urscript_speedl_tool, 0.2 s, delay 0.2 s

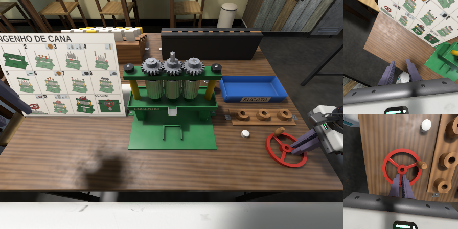R 435 494 197, 0 100 0, 11 0 99, 10. L -365 276 195, 0 100 0, 77 0 64, 41. Base. Head 0 55. Camera 509, 0 82 57, 100 0 0

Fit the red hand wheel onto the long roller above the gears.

speedl(in_tool([0.071, 0.007, -0.151, -0.04, -0.01, 0.67]), a=5) # right
rq_move(255) # right
speedl(in_tool([0.000, 0.000, 0.000, 0.00, 0.00, 0.00]), a=5) # left
rq_move(174) # left
set_base([0.000, 0.000, 0.00])
set_head([0.00, 0.00])
